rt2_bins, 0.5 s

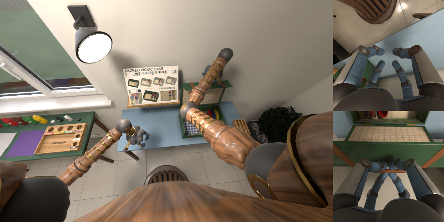R 786 -454 483, 27 -1 -96, 69 69 19, 13, tips 0 -18 176, 16 -3 174, -2 15 174, -15 2 173. L 403 146 287, -1 -18 -98, -25 95 -17, 40, tips 0 30 179, 29 0 179, 0 -29 179, -29 0 179. Base. Camera 108 -9 1145, 53 -7 -84, -13 -99 0

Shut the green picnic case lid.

0 117 128 130 127 120 127 255 128 128 128 128 130 127 130 128 128 129 126 128 128 128 128 128 128 128 203 128 128 128 128 128 128 128 128 128 128 128 128 128 128 128
